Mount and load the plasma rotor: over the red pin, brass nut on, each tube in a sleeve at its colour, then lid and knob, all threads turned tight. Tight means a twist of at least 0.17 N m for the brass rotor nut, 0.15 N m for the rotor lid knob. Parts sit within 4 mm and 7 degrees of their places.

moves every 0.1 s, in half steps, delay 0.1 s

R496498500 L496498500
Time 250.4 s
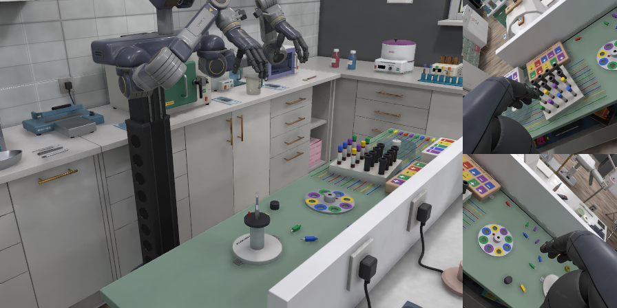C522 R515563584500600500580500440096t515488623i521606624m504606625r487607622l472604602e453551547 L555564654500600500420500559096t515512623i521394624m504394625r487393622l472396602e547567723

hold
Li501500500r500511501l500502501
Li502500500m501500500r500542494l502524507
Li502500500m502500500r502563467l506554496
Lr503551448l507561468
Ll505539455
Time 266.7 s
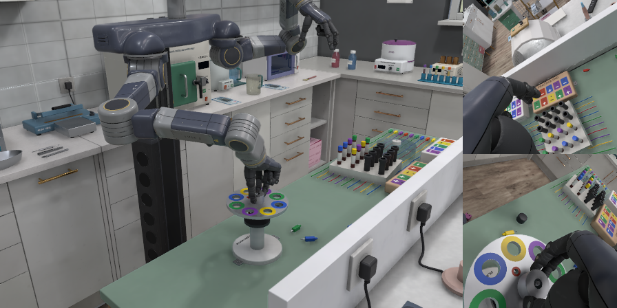C522 R515624490500600500546500589027t516525624i523567626m507567625r490543556l478542550e433571486 L572546612500600500416500555096t515512623i523394624m506394625r490460567l479461560e561549682

R498500502
R498506502
R496508502
R496508502
R498506502
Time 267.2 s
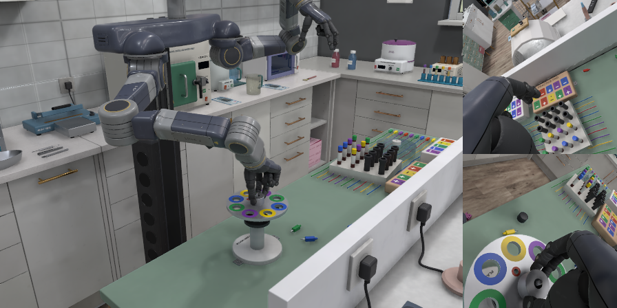C522 R515626490500600500546500589027t516525624i523567626m507567625r490543556l478542550e433572486 L572546612500600500416500555096t515512623i523394624m506394625r490460567l479461560e561549682

R498506502
R498508502
R496508502
R498506502
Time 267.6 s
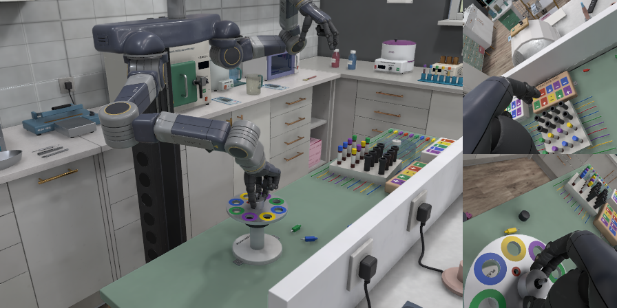C522 R515629490500600500546500589027t516525624i523567626m507567625r490543556l478542550e433574486 L572546612500600500416500555096t515512623i523394624m506394625r490460567l479461560e561549682

R498506502
R498508502
R498508502
R498508500
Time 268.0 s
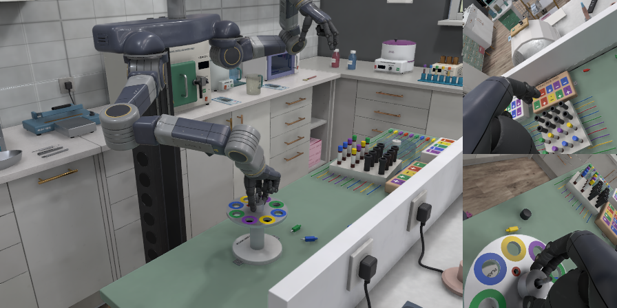C522 R515631490500600500546500589027t516525624i523567626m507567625r490543556l478542550e434575487 L572546612500600500416500555096t515512623i523394624m506394625r490460567l479461560e561549682

R498506500
R498506502
R498508502
R498508502
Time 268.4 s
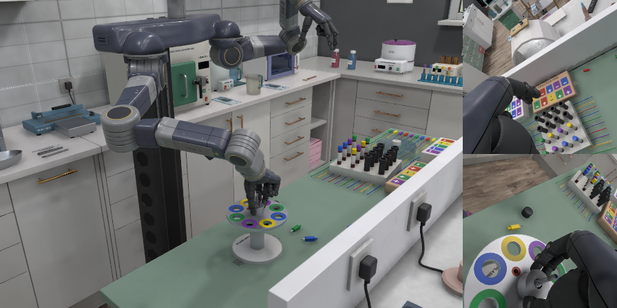C522 R515634490500600500546500589027t516525624i523567626m507567625r490543556l478542550e434576487 L572546612500600500416500555096t515512623i523394624m506394625r490460567l479461560e561549682

R496508502t503526492i499486496m499488496
R498506502t501509498i500495499m500496499
Rt500499500i500501500m500501500
Rt500498500i499502500m500502500
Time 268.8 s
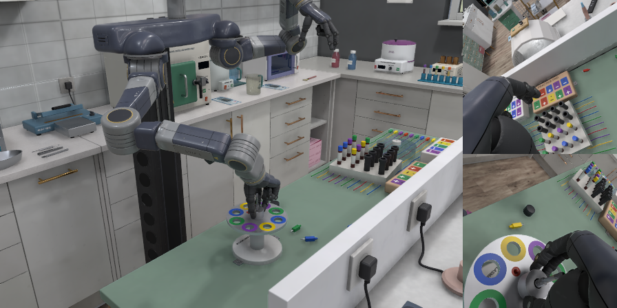C522 R515636490500600500546500589029t516524624i524568626m506567625r490543556l478542550e434577487 L572546612500600500416500555096t515512623i523394624m506394625r490460567l479461560e561549682

Rt500497500i499503500m500503500
Rt500497500i499504500m500504500
Rt500490500i500511500m500512500r500498504l500499504
Rt500492500i500509500m500509500r500499503l500499503
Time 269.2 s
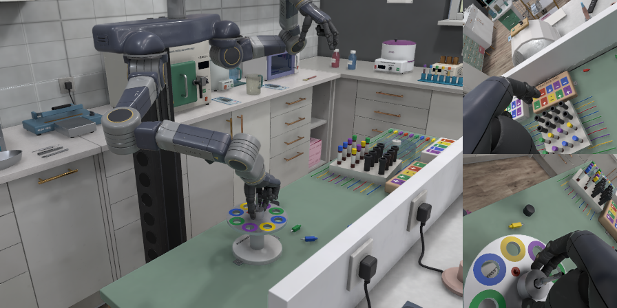C522 R515636490500600500546500589037t515520624i523572626m506572625r490543556l478542551e434577487 L572546612500600500416500555096t515512623i523394624m506394625r490460567l479461560e561549682

Rr500498507l501498506
R498496500t500499500r500499504l501499503
R500474498500508500500l500500502e496484497
R503452494500518500500t500504500i500497500m500497500r500500504l500500504e487476496
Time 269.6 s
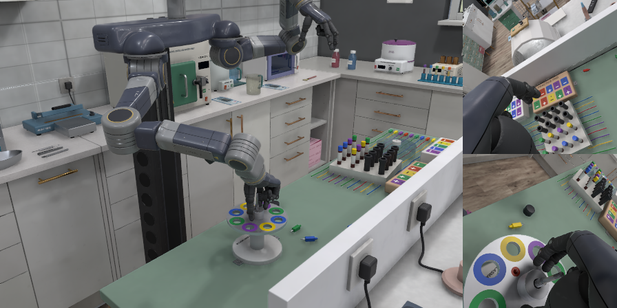C522 R515635490500600500547500588052t515513624i523580626m506580625r490540562l479539556e433576487 L572546612500600500416500555096t515512623i523394624m506394625r490460567l479461560e561549682

R511464478500528500500t500509499i500496499m500496499r500500503l501500503e494484497
R524492463500534500500t500503500i500497500m500498500r500500503l501499503e506496499
R531508454500536500500t500509499i500495499m500495499r500500501l501500500e514502500
R532514452500538500500t500498500i501500500m500501500e516504500
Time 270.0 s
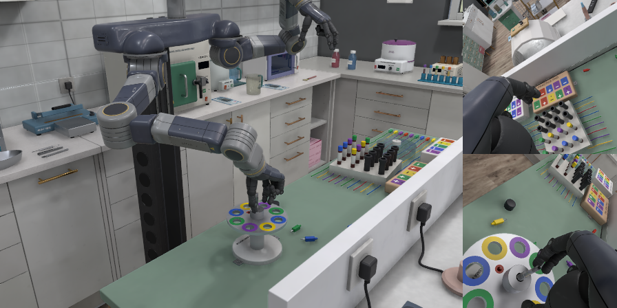C522 R519629484500600500565500576043t515519624i523576625m506577625r490540566l479539560e434574487 L572546612500600500416500555096t515512623i523394624m506394625r490460567l479461560e561549682

R530516450500538498500i500501500m500501500e516506500
R530516450500536498500e520506502
R530516452498536500500i500501500l500500501e524504501
R530516452498536500500e526502501
